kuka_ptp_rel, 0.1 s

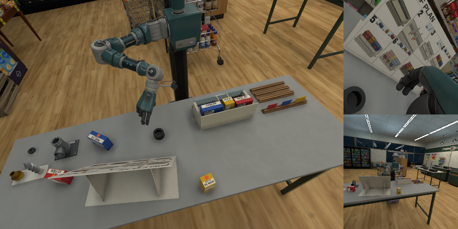R joints 101 61 -107 114 44 -86 77, 559 -311 959, 3 -30 -95, 90 -41 15, 50, tips 15 15 124, 24 80 125, 6 79 125, -10 40 66, -21 39 59. Torso joints 649. Base. Camera 1091 -235 1603, -63 5 -78, 22 97 -11

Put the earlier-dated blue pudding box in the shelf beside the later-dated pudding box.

PTP_REL {A1 -0.22, A2 1.34, A3 0.27, A4 -3.19, A5 0.84, A6 0.24, A7 -3.46}
GRIP(49.7)
